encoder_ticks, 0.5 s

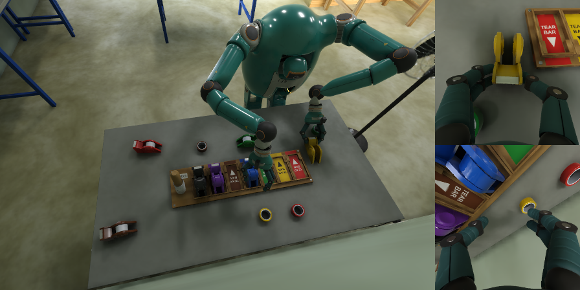R joints 69 56 -42 82 57 -83 -16, 638 -321 115, 43 -9 -90, 60 77 21, 67, tips 0 -42 146, 12 42 147, -12 42 147. L joints 109 35 -114 124 -146 72 38, 454 39 39, 68 -7 -73, -11 -99 0, 38, tips 0 28 145, 12 -28 146, -12 -28 146. Torso joints 473. Base. Camera 872 -544 879, -49 12 -87, 18 98 3
2827,2690,1571,2982,2694,1102,1870,67,0,-42,146,12,42,147,-12,42,147,3287,2450,746,3460,390,2865,2475,38,0,28,145,12,-28,146,-12,-28,146,473,0,0,2048

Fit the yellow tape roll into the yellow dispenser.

2940,2523,1475,2668,2629,1261,1518,67,0,-43,146,12,42,147,-12,42,147,3285,2451,745,3459,390,2864,2476,24,0,3,136,12,-8,140,-12,-9,140,473,0,0,2048
